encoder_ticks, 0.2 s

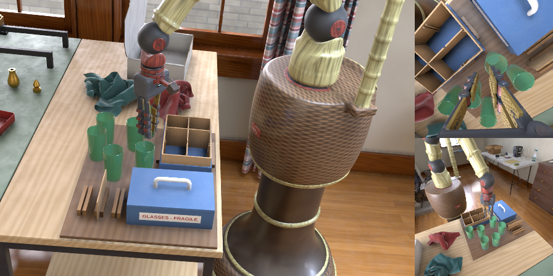R joints -5 20 32 93 0 35 64, 583 51 911, 0 -1 -100, 85 53 0, 24. Torso joints 261. Camera 928 1211 1729, -34 -75 -57, -93 35 11
1988,2278,2411,3105,2043,2445,2776,24,261

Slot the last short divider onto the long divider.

1971,2314,2394,3059,2045,2467,2899,24,261
